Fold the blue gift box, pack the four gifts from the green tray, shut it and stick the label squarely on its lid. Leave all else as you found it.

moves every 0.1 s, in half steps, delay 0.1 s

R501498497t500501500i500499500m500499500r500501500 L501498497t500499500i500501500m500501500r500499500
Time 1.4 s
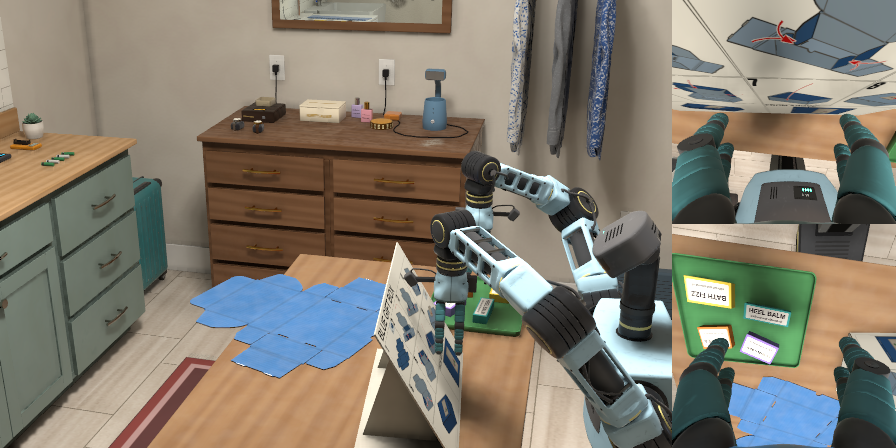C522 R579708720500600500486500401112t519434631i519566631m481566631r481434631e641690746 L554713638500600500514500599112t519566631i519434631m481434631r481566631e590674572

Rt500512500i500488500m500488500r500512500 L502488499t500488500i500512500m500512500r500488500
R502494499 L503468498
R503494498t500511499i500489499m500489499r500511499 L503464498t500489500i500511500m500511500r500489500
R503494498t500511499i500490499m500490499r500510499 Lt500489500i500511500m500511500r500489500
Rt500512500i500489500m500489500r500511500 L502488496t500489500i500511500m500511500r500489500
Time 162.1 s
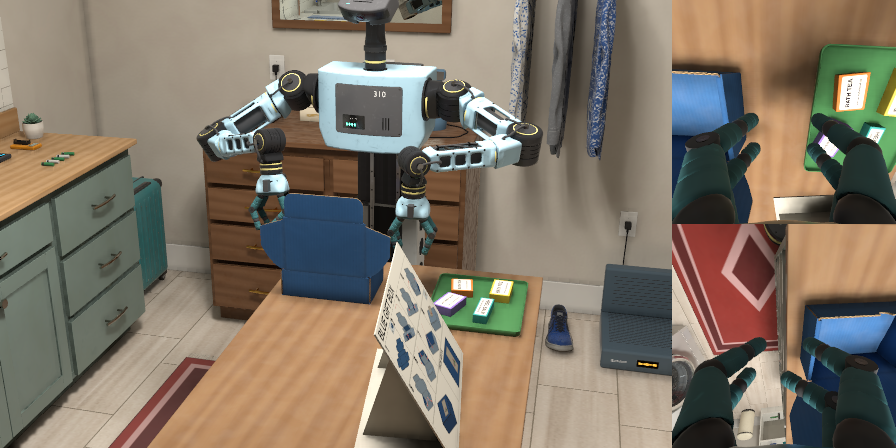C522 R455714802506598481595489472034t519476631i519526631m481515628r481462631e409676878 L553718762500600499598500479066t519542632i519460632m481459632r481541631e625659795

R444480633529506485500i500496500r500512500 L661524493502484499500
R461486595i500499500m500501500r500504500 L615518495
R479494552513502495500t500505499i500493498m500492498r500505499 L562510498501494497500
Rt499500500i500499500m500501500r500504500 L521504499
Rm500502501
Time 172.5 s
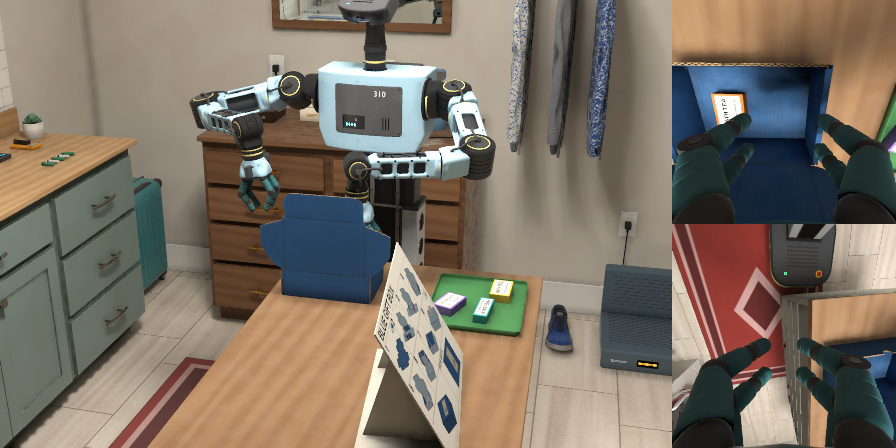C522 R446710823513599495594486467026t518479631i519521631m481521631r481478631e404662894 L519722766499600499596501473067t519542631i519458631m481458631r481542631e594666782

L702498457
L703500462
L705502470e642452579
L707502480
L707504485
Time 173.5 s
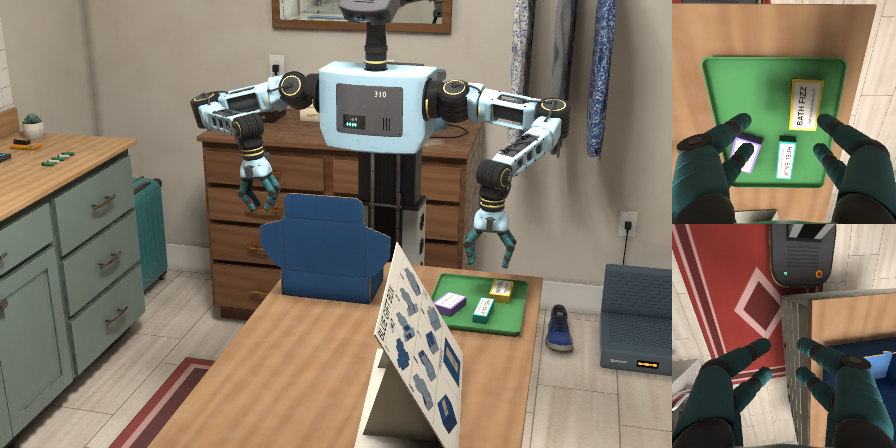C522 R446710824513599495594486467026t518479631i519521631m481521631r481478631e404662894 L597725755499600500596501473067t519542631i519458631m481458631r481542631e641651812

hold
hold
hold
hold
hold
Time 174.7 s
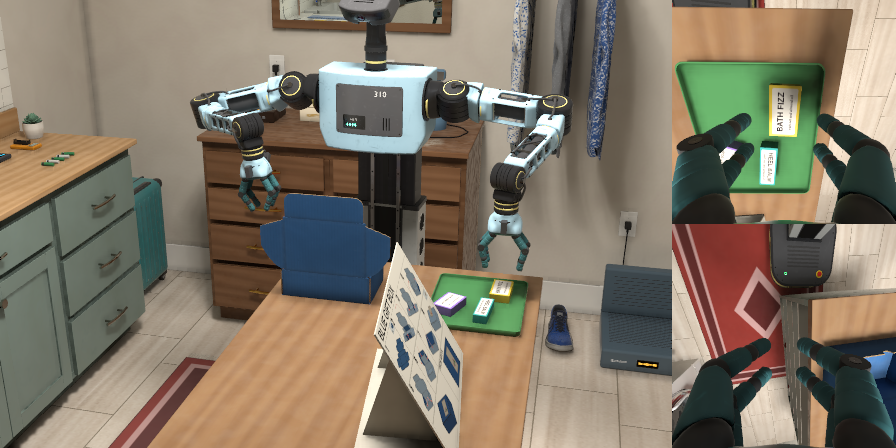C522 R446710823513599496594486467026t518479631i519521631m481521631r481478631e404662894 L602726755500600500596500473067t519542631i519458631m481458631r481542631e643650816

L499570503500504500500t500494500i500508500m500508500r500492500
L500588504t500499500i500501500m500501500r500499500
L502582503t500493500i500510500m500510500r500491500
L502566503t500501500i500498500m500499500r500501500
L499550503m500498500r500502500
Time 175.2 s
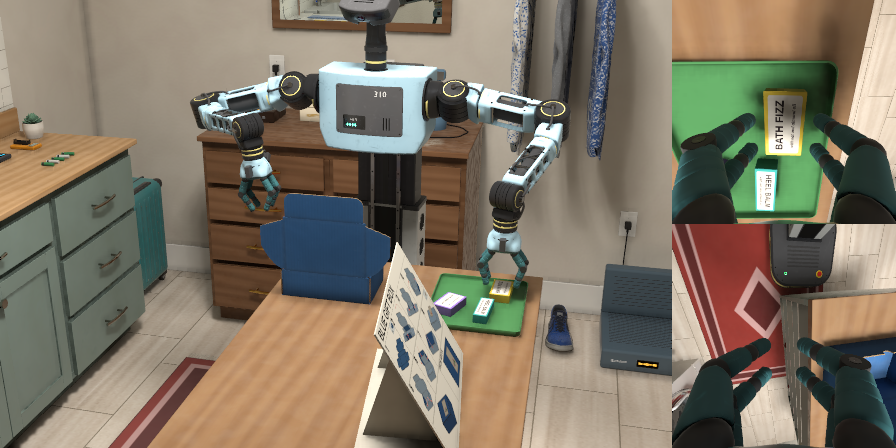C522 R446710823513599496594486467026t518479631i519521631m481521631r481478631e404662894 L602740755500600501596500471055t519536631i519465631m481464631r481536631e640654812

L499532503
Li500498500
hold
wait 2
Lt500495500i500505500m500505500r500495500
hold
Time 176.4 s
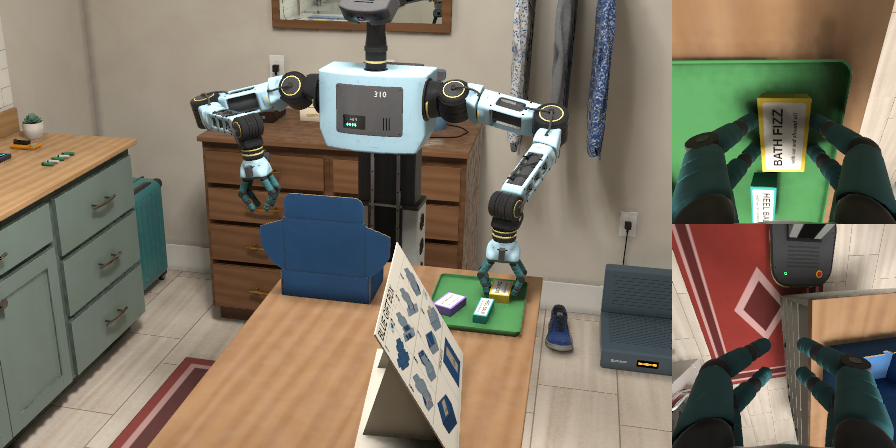C522 R446710823513599496594486467026t518479631i519521631m481521631r481478631e404662894 L602744755500600500596500471048t519532631i519467631m481467631r481533631e640655811

Lt500497500i500505499m500505499r500495499
Lt500491498i500514497m500515497r500486497
Lt500484496i500523493m500524493r500477493
Lt500483495i500526492m500526492r500474492
Lt500484496
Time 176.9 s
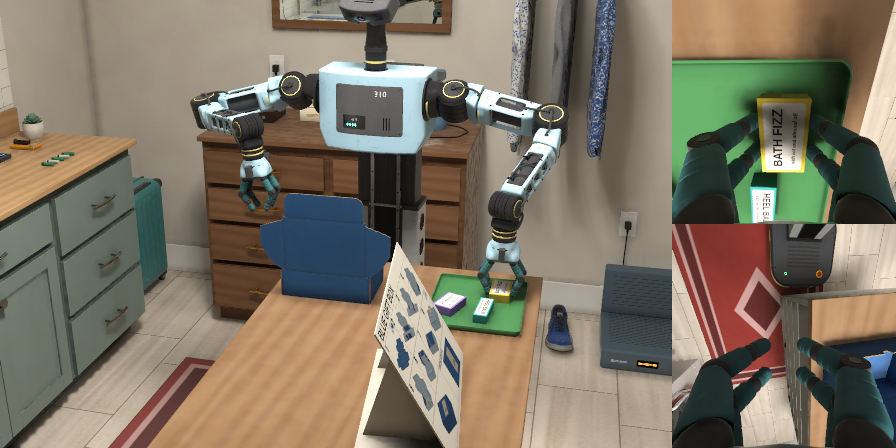C522 R446710823513599496594486467026t518479631i519521631m481521631r481478631e404662894 L602744755500600500596500471044t519530630i519470631m481469631r481530631e640655811

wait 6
L501494502
L501484502
L501462502
L499438503
L499436503
L499456503
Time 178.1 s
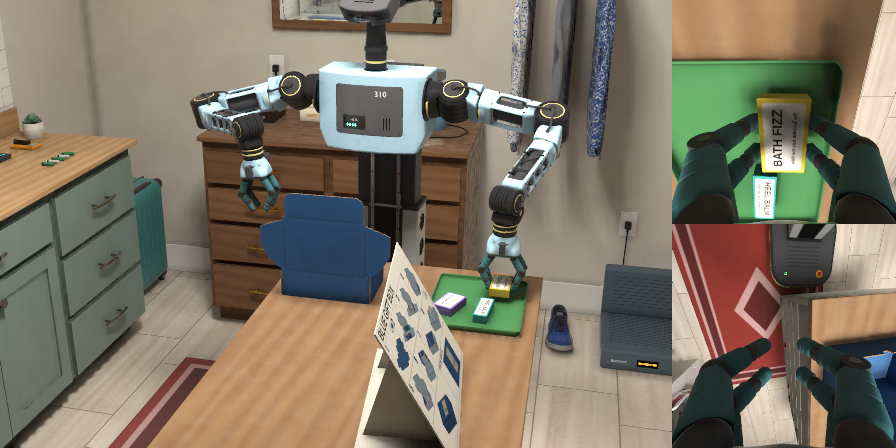C522 R446710823513599496594486467026t518479631i519521631m481521631r481478631e404662894 L602739755500600500596500471044t519530630i519470631m481469631r481530631e641653813

hold
hold
hold
hold
L469454502
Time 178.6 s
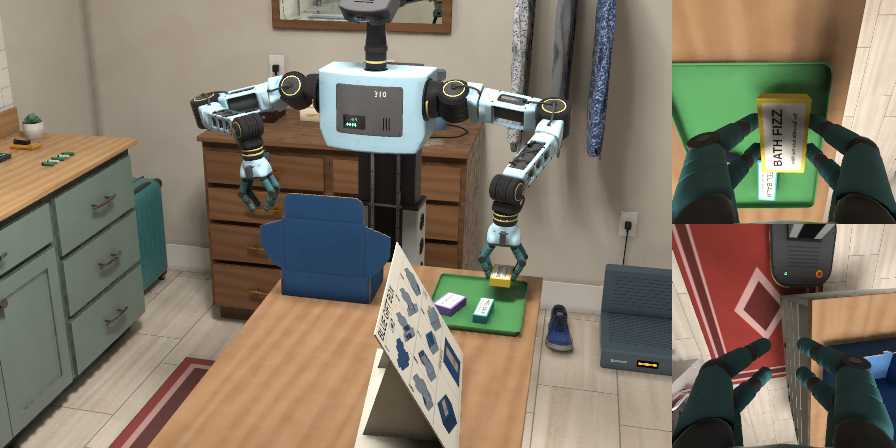C522 R446710823513599496594486467026t518479631i519521631m481521631r481478631e404662894 L602734755500600500596500471044t519530630i519470631m481469631r481530631e642652814

L433414505
L383412506
L349442508500498500500e456518433
L326472508
L316484507500498500500
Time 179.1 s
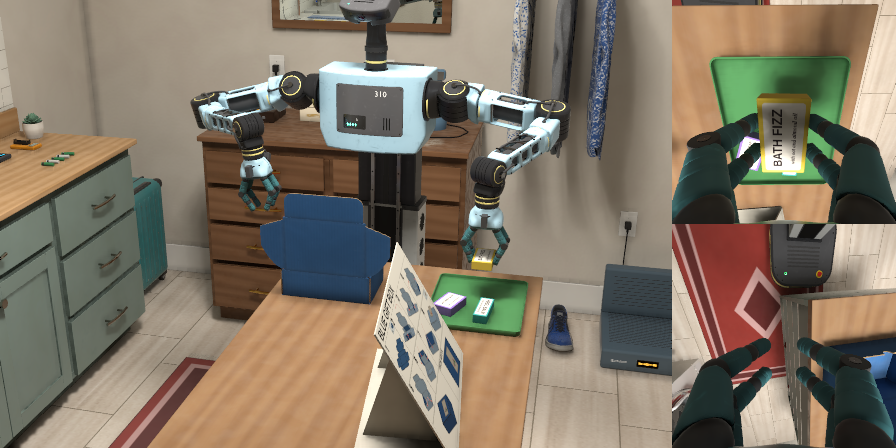C522 R446710824513599495594486467026t518479631i519521631m481521631r481478631e404662894 L583721756500600500596500472044t519530630i519470631m481469631r481530631e636654806

L315490514
L317492520
L319496528
L320498537
L320502541e358522440
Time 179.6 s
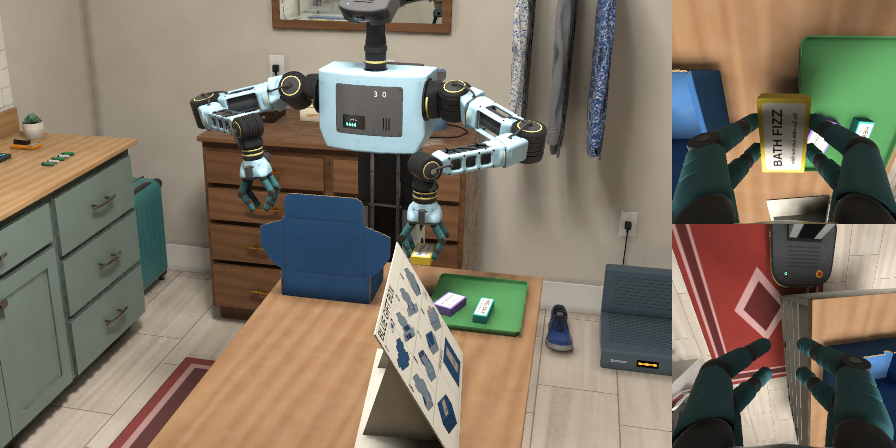C522 R446710823513599496594486467026t518479631i519521631m481521631r481478631e404662894 L549719758501600500596499473044t519530630i519470631m481469631r481530631e618661790

L321508543
L325526538
L340548532
L388576522
L443594513
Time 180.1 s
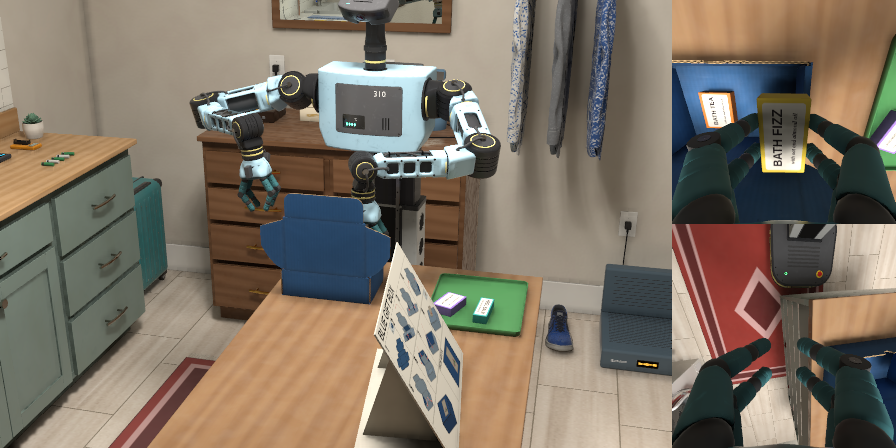C522 R446710823513599496594486467026t518479631i519521631m481521631r481478631e404662894 L509724766502600501596499473044t519530630i519470631m481469631r481530631e581668782

L484596505
L503586501
L507568500
L504554500
L504538500
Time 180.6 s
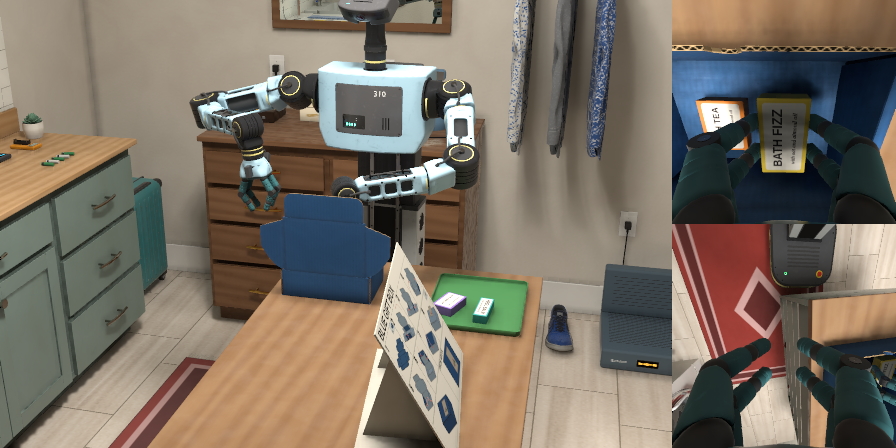C522 R446710824513599495594486467026t518479631i519521631m481521631r481478631e404662894 L504740767501600500596499473044t519530630i519470631m481469631r481530631e578674784

L503524501
L504514500
hold
L503502501
L503502501500498500500
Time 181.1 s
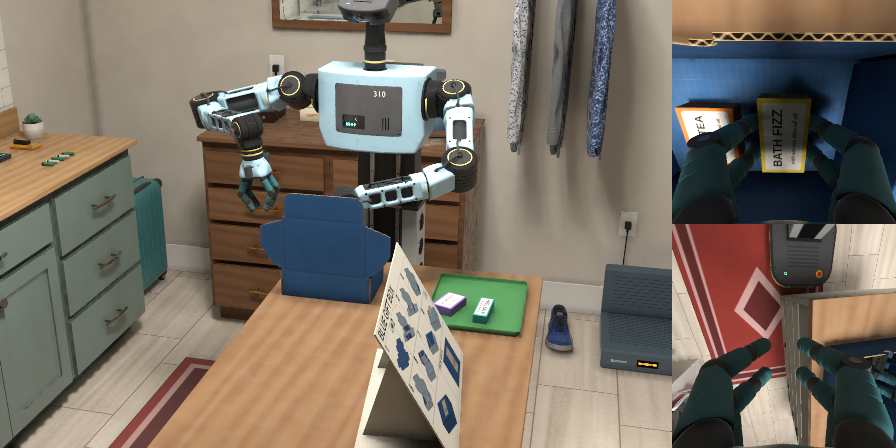C522 R446710824513599495594486467026t518479631i519521631m481521631r481478631e404662894 L504745767500600500596500473044t519530630i519470631m481469631r481530631e578676785

Le497490495
hold
hold
hold
hold
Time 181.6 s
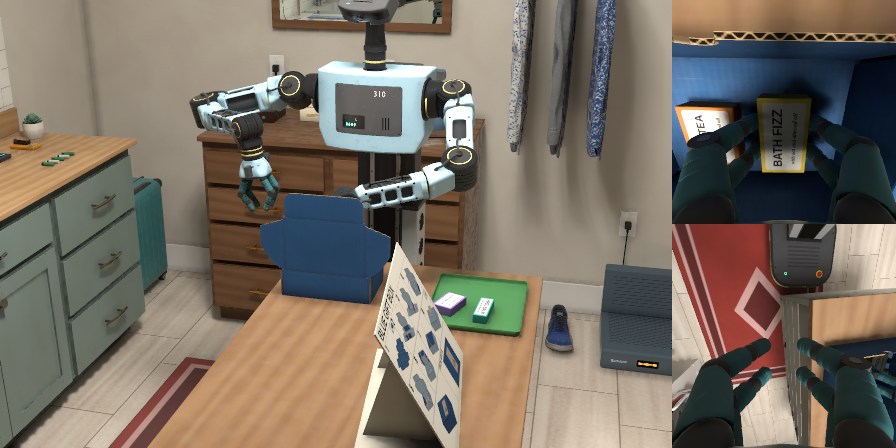C522 R446710824513599495594486467026t518479631i519521631m481521631r481478631e404662894 L504745767500600500596500473045t519530630i519469631m481469631r481530631e577675785

Lt500492498i500513497m500513497r500487497
Lt500501500i500501500m500501500r500501500
Lt500502500i500498500m500498500r500502500
Lt500504500i500496500m500496500r500504500
Lt500507500i500493500m500493500r500507500
Li500493500m500493500r500507500
Li500496500m500496500r500505500
Lm500499500r500502500
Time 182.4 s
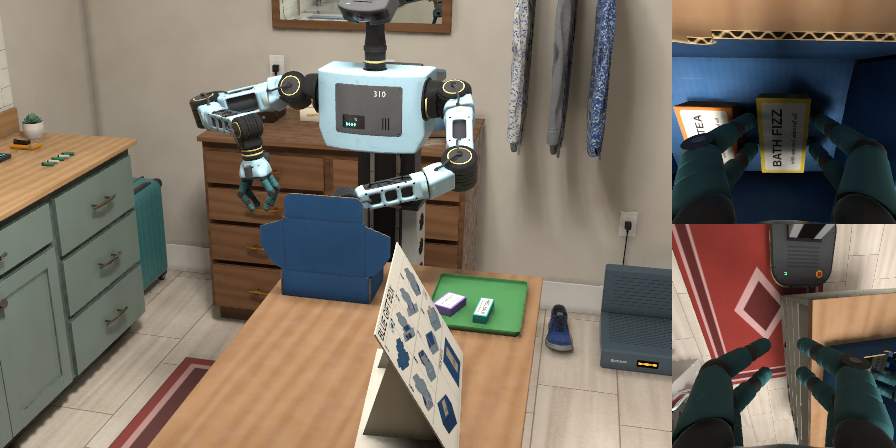C522 R446710824513599495594486467026t518479631i519521631m481521631r481478631e404662894 L504745767501600500596499473061t519539631i519461631m481461631r481538631e577675785

L501500502t500500501
hold
L501498502
L503496501
L504462500
L507408500
L537374496
L588378492
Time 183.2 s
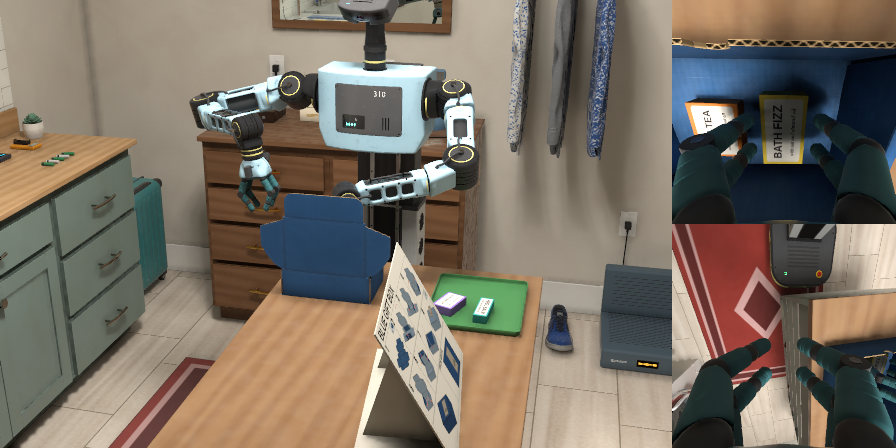C522 R446710823513599495594486467026t518479631i519521631m481521631r481478631e404662894 L505736767500600500596500473060t519538631i519461631m481461631r481538631e580671783

L639414480
L673452470e652458517
L686480460
L685494451502502499500
L677498435
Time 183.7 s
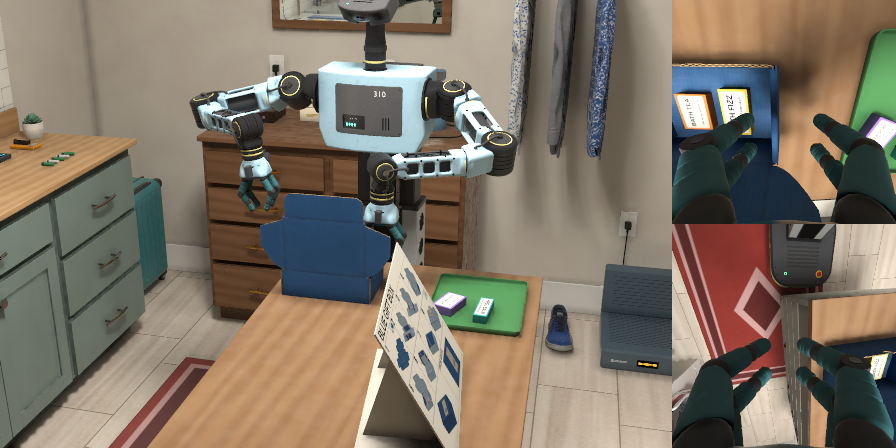C522 R446710823513599495594486467026t518479631i519521631m481521631r481478631e404662894 L534722762500600499596500473060t519538631i519461631m481461631r481538631e610663786

L668502415501506497500
L661502398501506497500
L656504387501508497500
L653512386501508497500e523482515
L652528387499508498500e506490503
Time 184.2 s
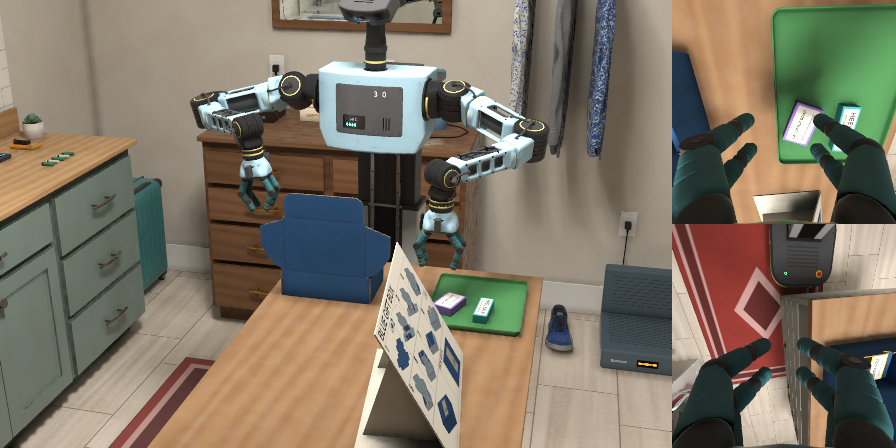C522 R446710823513599495594486467026t518479631i519521631m481521631r481478631e404662894 L567722742500600501595500469060t519538631i519461631m481461631r481538631e624659794

L626534410
L579526444497504499500
hold
hold
hold
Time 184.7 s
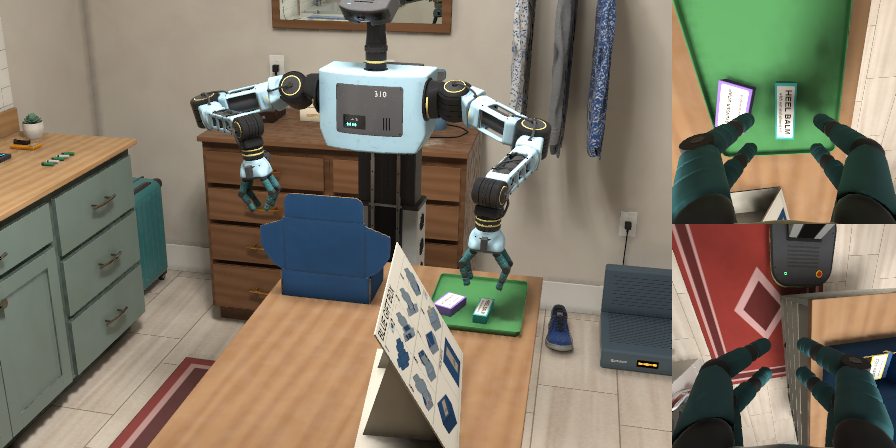C522 R447710823513599496594486467026t518479631i519521631m481521631r481478631e404662894 L587726728500600501594501466060t519538631i519461631m481461631r481538631e623659794

hold
L503538501t500496500i500505500m500505500r500496500
L503570501i500507500m500507500r500493500
L504588502i500504500m500504500r500496500
L501580502t500494499i500509499m500509499r500491499
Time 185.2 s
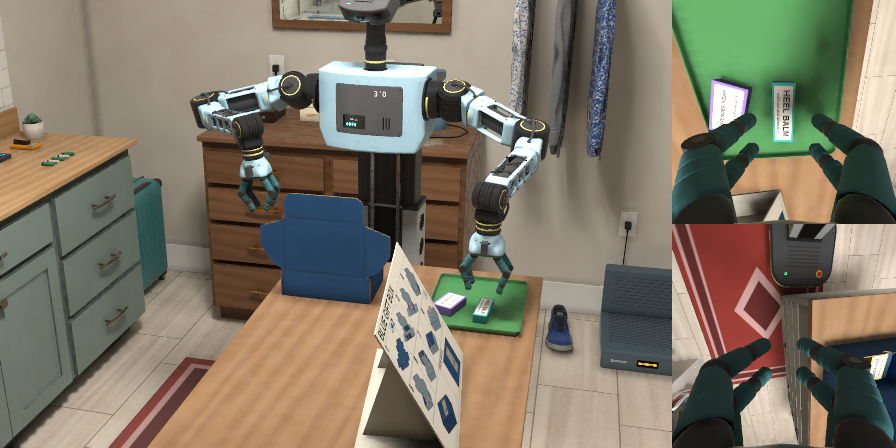C522 R446710824513599495594486467026t518479631i519521631m481521631r481478631e404662894 L587731728500600500594500466054t519535631i519465631m481465631r481536631e622661794

L502564503t500499500i500499500m500499500r500501500
L499550503i500498500m500498500r500501500
L501532502t500502500
hold
Lr500501500
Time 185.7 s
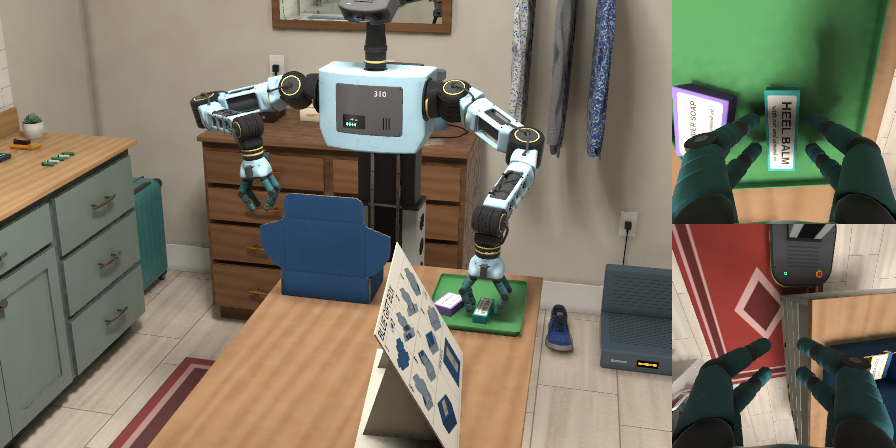C522 R446710823513599495594486467026t518479631i519521631m481521631r481478631e404662894 L587744728500600500594500466051t519534631i519466631m481466631r481533631e619666793

hold
hold
Lt500495500i500505500m500505500r500495500
hold
Lt500495500i500505500m500505500r500495500
Lt500495500i500505500m500505500r500495500
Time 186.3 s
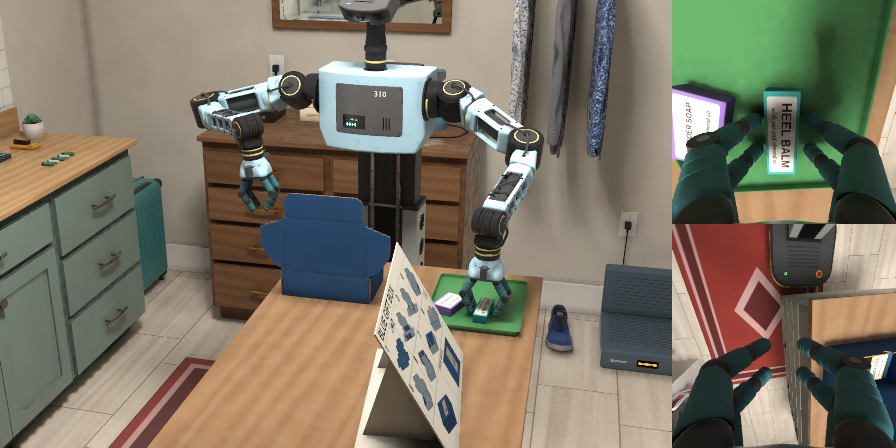C522 R446710823513599496594486467026t518479631i519521631m481521631r481478631e404662894 L587744728500600500594500466043t519529631i519470631m481470631r481529631e619666793

Lt500495500i500505500m500505500r500495500
Lt500495500i500505500m500505500r500495500
Lt500495500i500505500m500505500r500495500
Lt500495500i500505500m500505500r500495500
Lt500501500i500499500m500499500r500499500
Lt500494498i500509498m500509498r500491498
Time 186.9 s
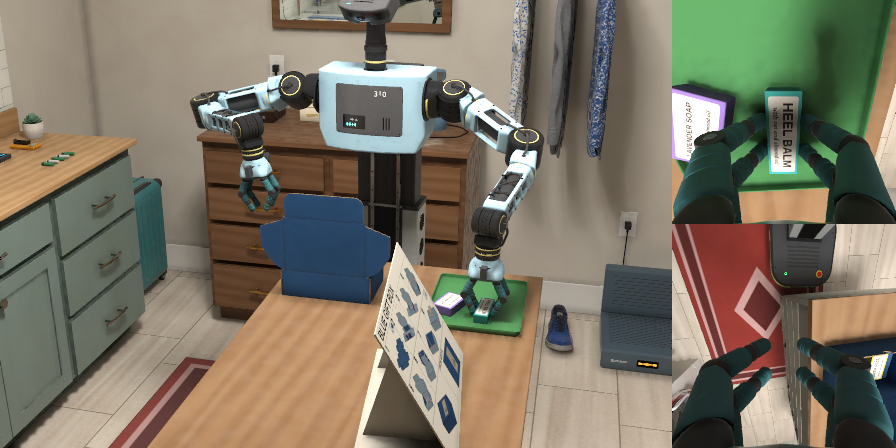C522 R446710823513599496594486467026t518479631i519521631m481521631r481478631e404662894 L587744728500600500594500466031t519523631i519475631m481476631r481523631e619666793

Lt500488496i500519494m500518494r500482494
L499502503t500483494i500526490m500526490r500476490
hold
Lm500524491
hold
Lt500485495
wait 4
L501494502
L501484502
L501462502
L499438503
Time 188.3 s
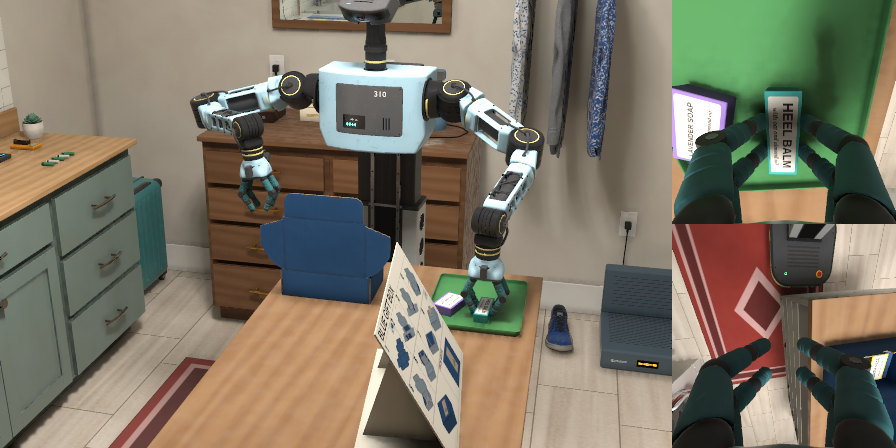C522 R446710823513599496594486467026t518479631i519521631m481521631r481478631e404662894 L587743728500600500594500466028t519521630i519477631m481477631r481521631e620665793

L501436502
L499456503
hold
hold
hold
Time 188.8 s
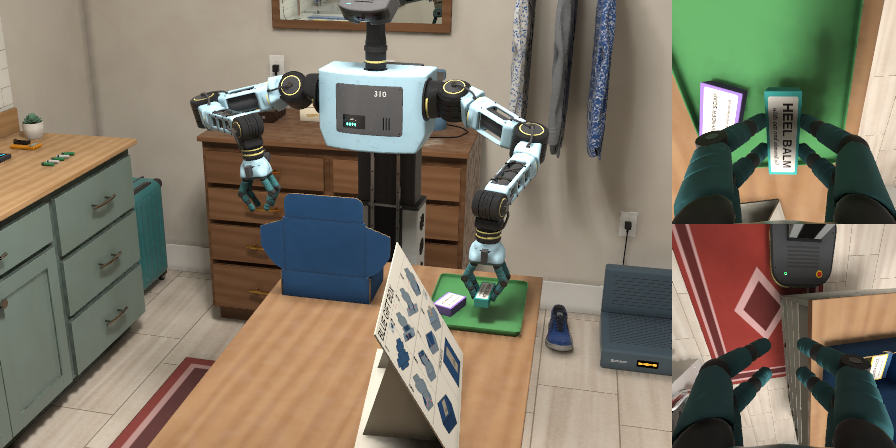C522 R446710824513599496594486467026t518479631i519521631m481521631r481478631e404662894 L587734728500600500594500466028t519521630i519477631m481477631r481521631e622662794

L477454520500498500500
L452414545500496500500e520464507
L413410577500494500500
L389442603502492499500
L370472618502492499500
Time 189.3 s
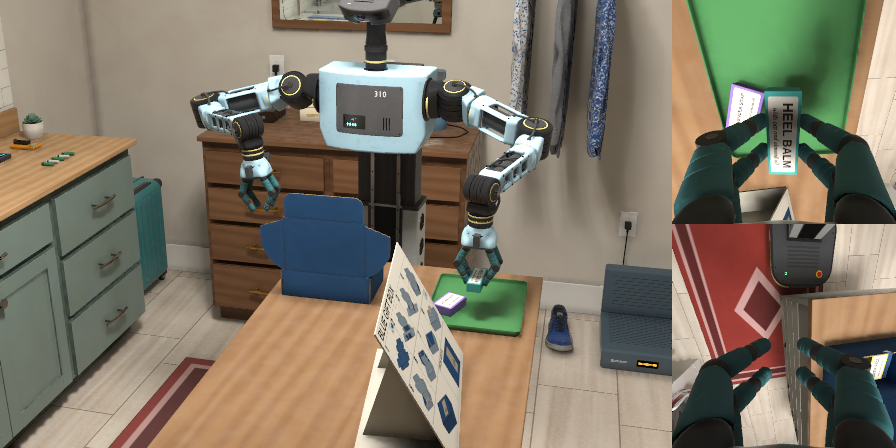C522 R447710823513599496594486467026t518479631i519521631m481521631r481478631e404662894 L578722735500600499595500468028t519521630i519477631m481477631r481521631e625658795

L361484619502492499500
L352490608501492502500
L343494592e425518451
L332498574e395520441
L324502560e371520439
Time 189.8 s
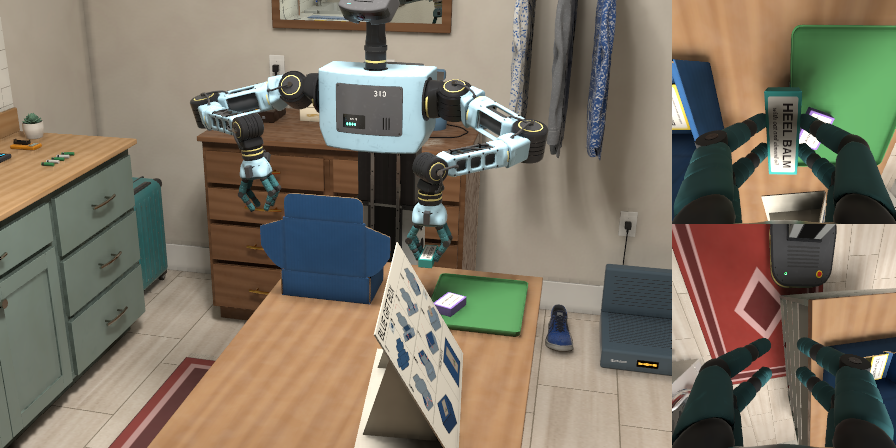C522 R446710823513599496594486467026t518479631i519521631m481521631r481478631e404662894 L552719755501600499596499473028t519521630i519477631m481477631r481521631e619660791

L319504551
L320504548
L320502548
L321506547
L325524543
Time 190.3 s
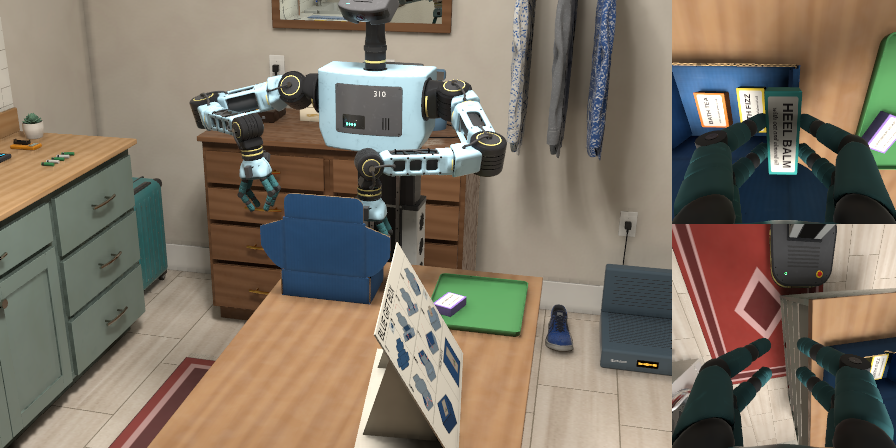C522 R446710823513599496594486467026t518479631i519521631m481521631r481478631e404662894 L515719766501600500596499473028t519521630i519477631m481477631r481521631e590665781

L339548534
L386578523e385518529
L440596512
L482588506
L501568502
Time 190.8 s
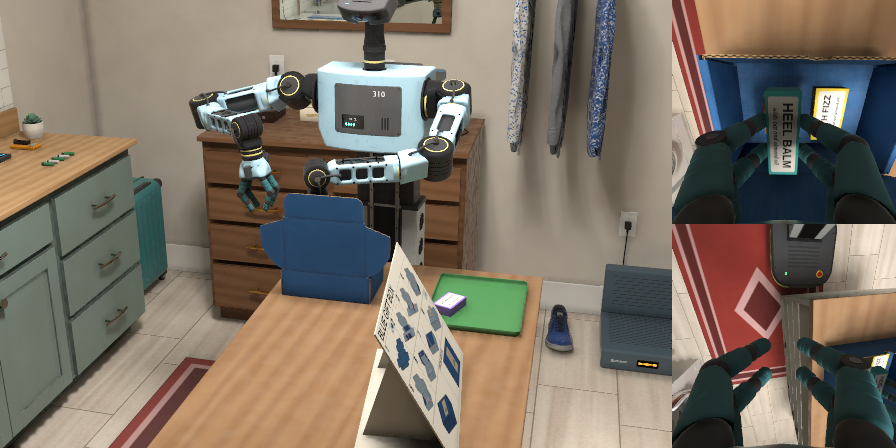C522 R446711824513599496594486467026t518479631i519521631m481521631r481478631e404662894 L486730773502600501596499473028t519521630i519477631m481477631r481521631e561669785

L504544500
L503526501
L503514501
L503506501500500500500
hold
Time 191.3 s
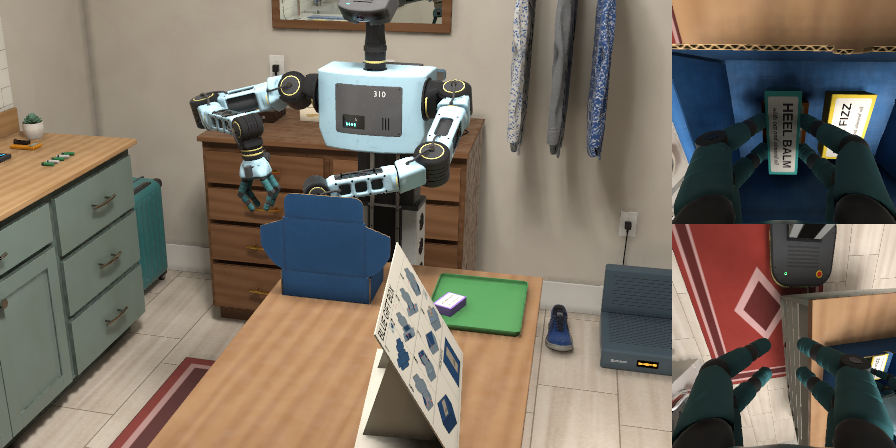C522 R446710824513599495594486467026t518479631i519521631m481521631r481478631e404662894 L486739773500600500596500473028t519521630i519477631m481477631r481521631e560673787

hold
hold
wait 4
L504502500
hold
hold
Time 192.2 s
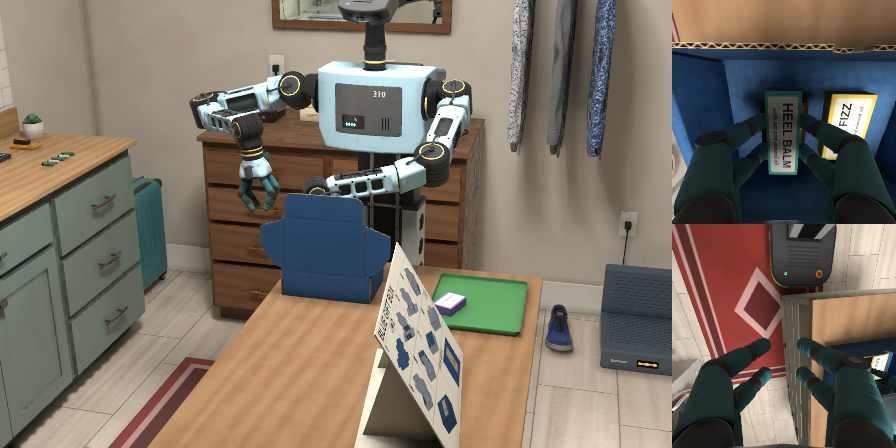C522 R446710824513599495594486467026t518479631i519521631m481521631r481478631e404662894 L486740772501600500596499473028t519521630i519477631m481477631r481521631e560673787

hold
Lt500489497i500519493m500519493r500483494
Lt500496499i500507498m500507498r500494498
Lt500501500i500499500m500499500r500501500
L503500501t500503500i500497500m500497500r500503500
Lt500505500i500495500m500495500r500505500
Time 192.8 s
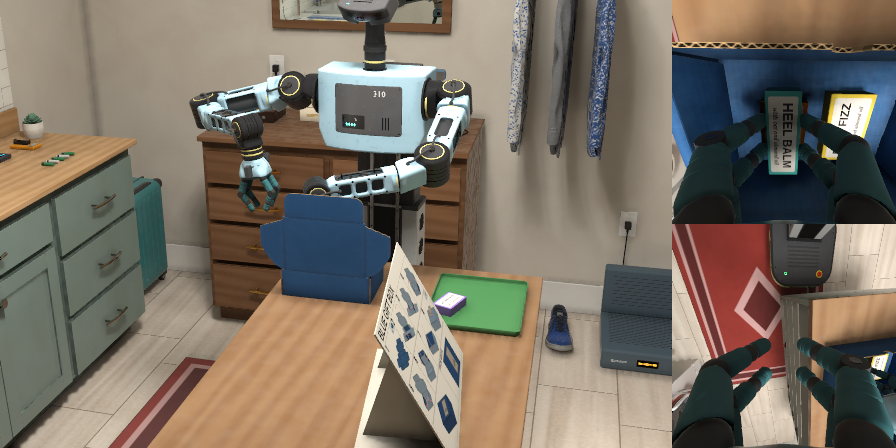C522 R446710824513599495594486467026t518479631i519521631m481521631r481478631e404662894 L486740772501600500596500473032t519523631i519475631m481475631r481523631e560673787

Lt500518500i500483500m500483500r500518500
Lt500519500i500482500m500481500r500519500
Lt500514500m500486500r500515500
hold
Li500498500m500498500
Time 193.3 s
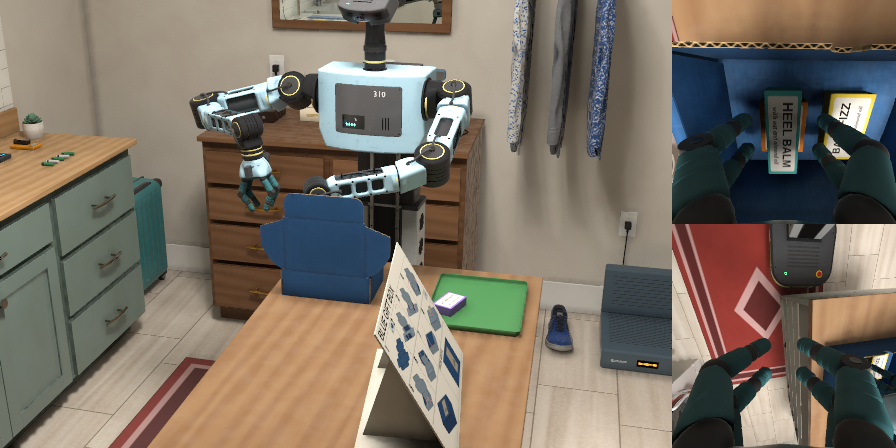C522 R446710824513599495594486467026t518479631i519521631m481521631r481478631e404662894 L486739772501600500596499473069t519543631i519457631m481457631r481542631e560673787

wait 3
L501498502
L505486501
L530446499
L565408492
L616400480
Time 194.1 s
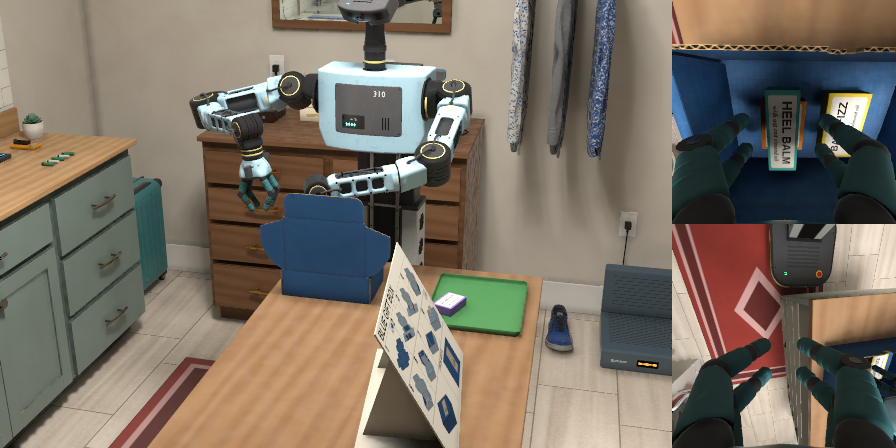C522 R446710824513599495594486467026t518479631i519521631m481521631r481478631e404662894 L488735772501600500596499473071t519543631i519456631m481456631r481543631e565671785

L659420471e655460471
L691454462e678466490
L705478458e681468512
L709492456
L707498450501502497500
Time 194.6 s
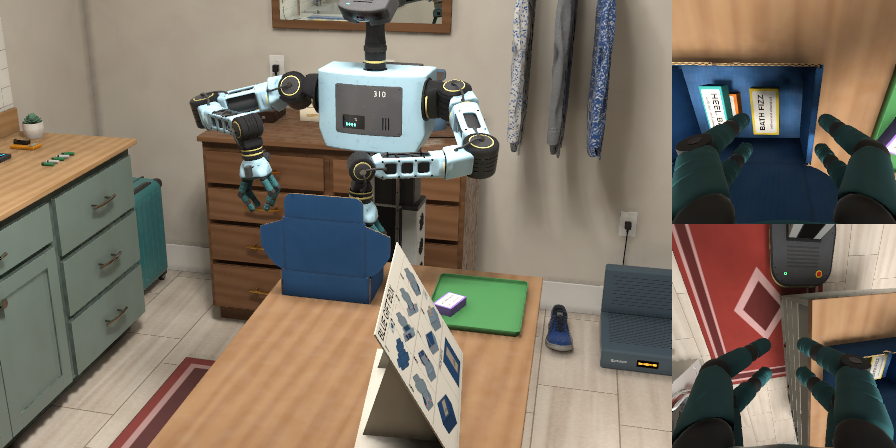C522 R446710823513599495593486467026t518479631i519521631m481521631r481478631e404662894 L522722765499600499596501473071t519543631i519456631m481456631r481543631e600665783

L693500426501518497500
L677504398501536497500
L658520374501552497500
L638534372501556497500
L596532406501544497500
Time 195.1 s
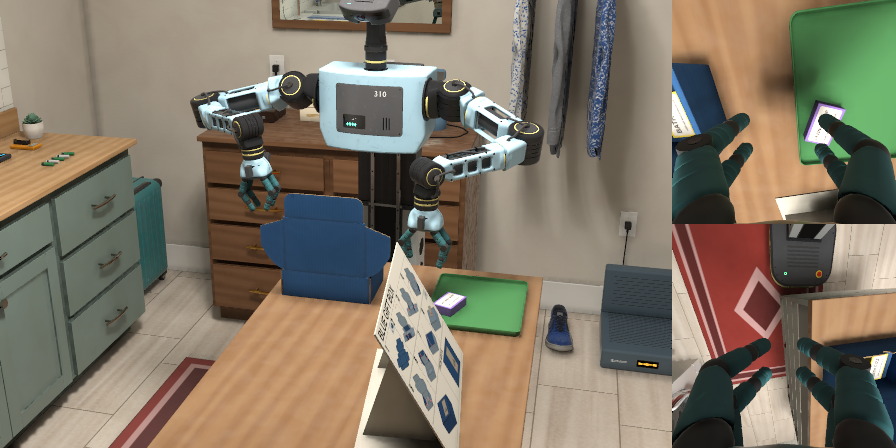C522 R446710824513599495594486467026t518479631i519521631m481521631r481478631e404662894 L556722749500600500591500458071t519543631i519456631m481456631r481543631e619661791

L554520450
hold
L506502499497502499500
hold
hold
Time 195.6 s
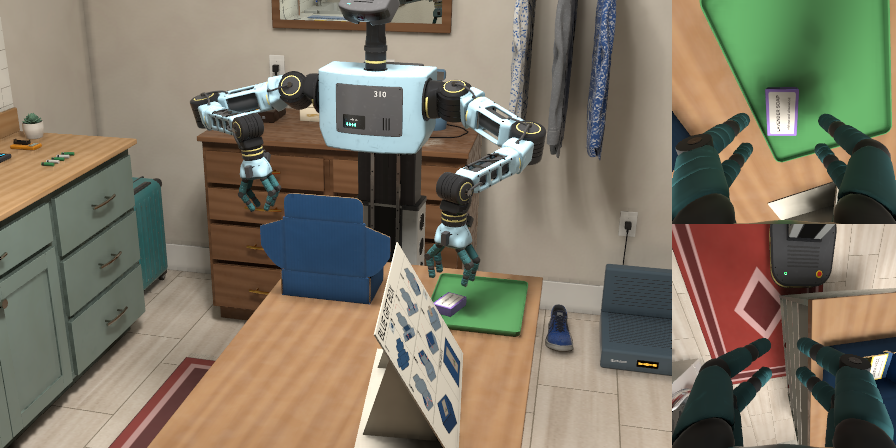C522 R446710823513599495594486467026t518479631i519521631m481521631r481478631e404662894 L568726737500600501581500442071t519543631i519456631m481456631r481544631e620661792

L511538510t500498500i500503500m500503500r500497500
L520572518t500492500i500512500m500512500r500488500e511508510
L521590520t500497500i500504500m500504500r500496500
L514580512t500490500i500513499m500514499r500486499
L506564506t500501500i500497500m500497500r500503500
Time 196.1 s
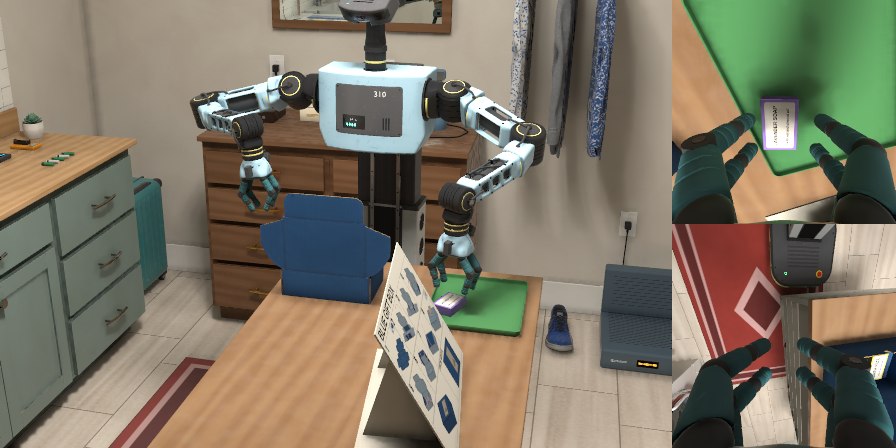C522 R446710823513599496594486467026t518479631i519521631m481521631r481478631e404662894 L570736739500600500581500442059t519538631i519463631m481463631r481537631e621663793

L502550503
L501532502t500505500
Li500494500m500494500
Lm500496501
Lm500500501
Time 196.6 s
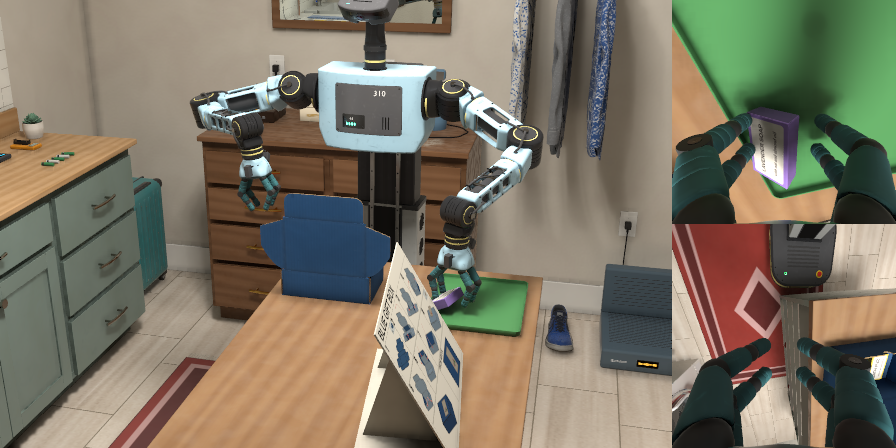C522 R446710824513599495593486467026t518479631i519521631m481521631r481478631e404662894 L570742740499600501581501441065t519540631i519458631m481458631r481539631e619665793

Li500501500m500501500
Lm500502500
Lm500503500
Li500501500
L498500504
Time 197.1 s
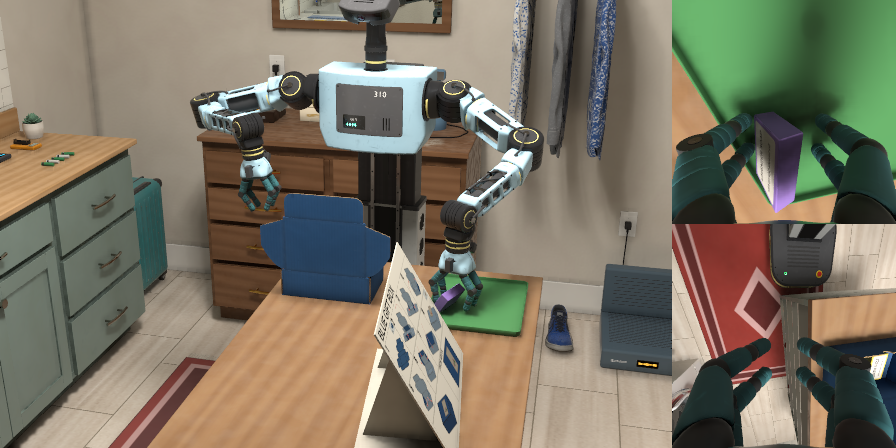C522 R446710824513599495594486467026t518479631i519521631m481521631r481478631e404662894 L571744739500600500581500442065t519540631i519459631m481459631r481539631e620666793

hold
L498500504
hold
hold
hold
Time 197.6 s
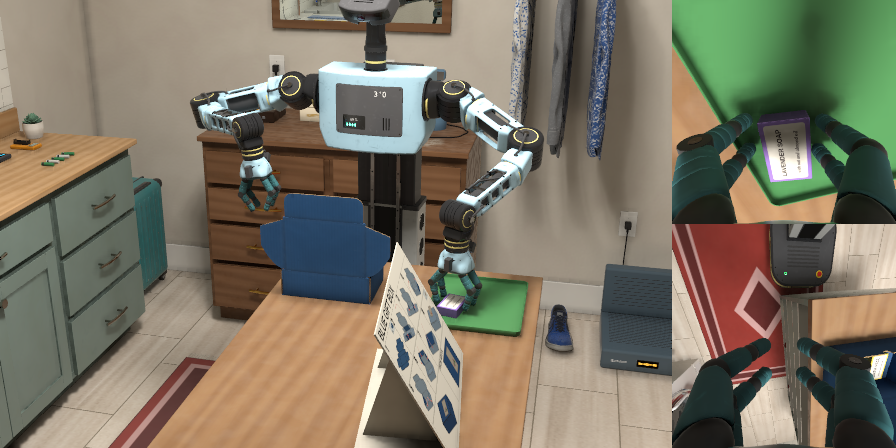C522 R446710823513599495594486467026t518479631i519521631m481521631r481478631e404662894 L570744739500600500581500442064t519540631i519459631m481460631r481540631e619666793

Lt500496500i500504500m500503500r500496500
Lt500495500i500505500m500505500r500495500
Lt500495500i500505500m500505500r500495500
Lt500495500i500505500m500505500r500501500
Lt500495500i500505500m500505500r500502500
Lt500495500i500500501m500505500
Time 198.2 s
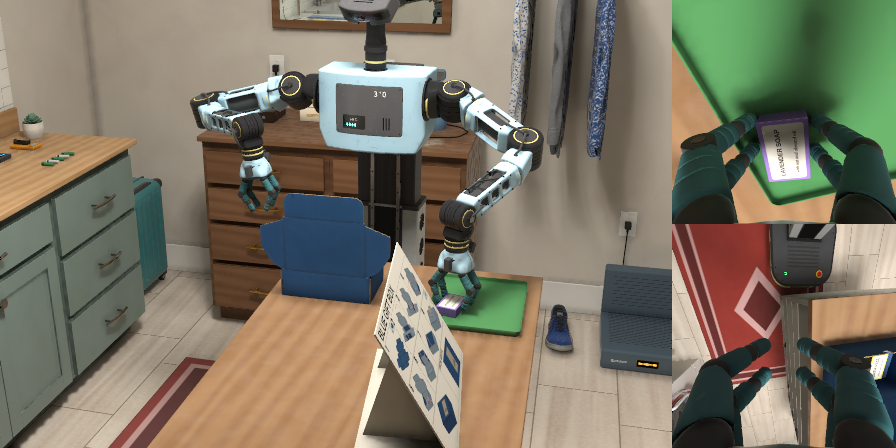C522 R446710823513599496594486467026t518479631i519521631m481521631r481478631e404662894 L570744739500600500581500442052t519533631i519465631m481466631r481537631e619666793

Lt500495500i500499500m500505500
Lt500501500m500505500
Lt500501500m500502500
Lt500494499i500510499m500508498r500491499
Lt500486497i500519497m500517496r500481497
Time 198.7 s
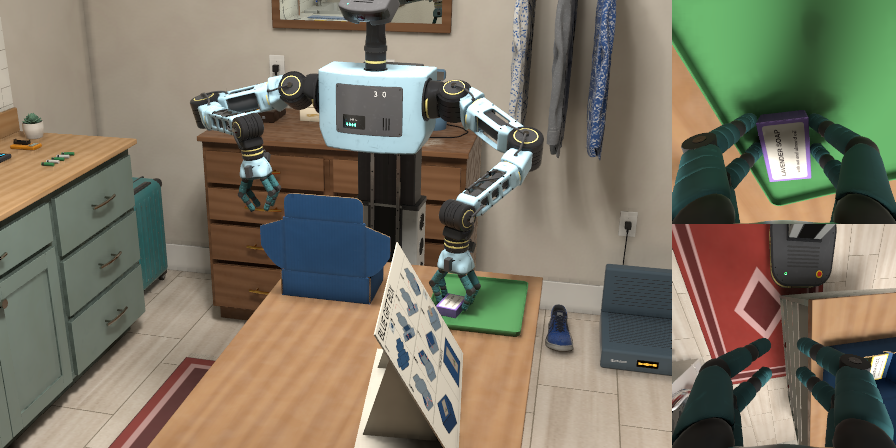C522 R446710823513599496594486467026t518479631i519521631m481521631r481478631e404662894 L570744739500600500581500442051t519532631i519464631m481470631r481538631e619666793

Lt500481495i500526494m500525492r500474494
hold
Lr500477495
Lm500525492
Lt500484496
hold
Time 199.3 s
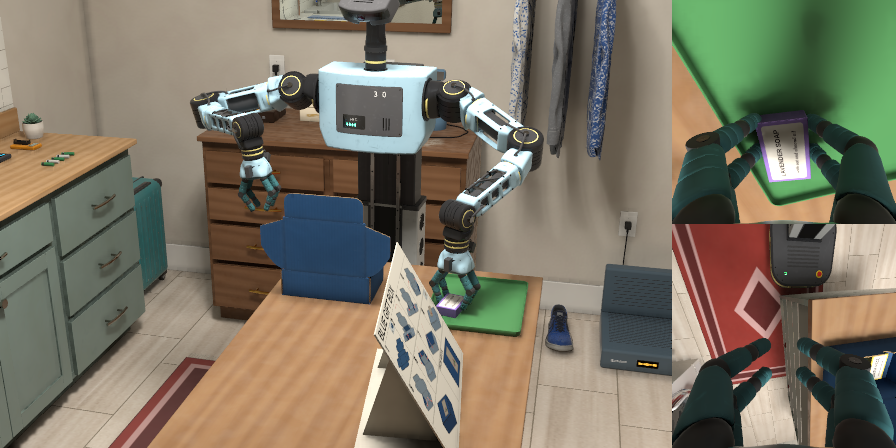C522 R446710823513599496594486467026t518479631i519521631m481521631r481478631e404662894 L570744739500600500581500442043t519529631i519469631m481471631r481534631e619666793

hold
Li500518495r500475494
hold
hold
L501492502
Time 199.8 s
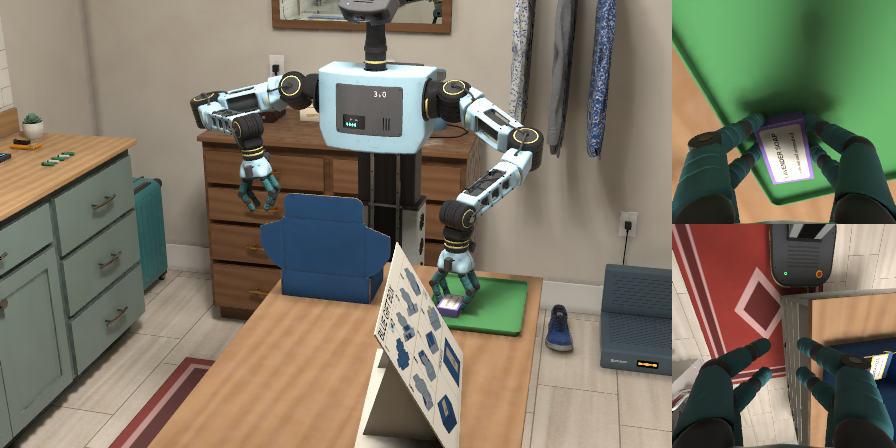C522 R446710823513599496594486467026t518479631i519521631m481521631r481478631e404662894 L570744739500600500581500442038t519526630i519472630m481471631r481534631e619666793

L501478502
L501454502
L501434502
L501440502
L499464503
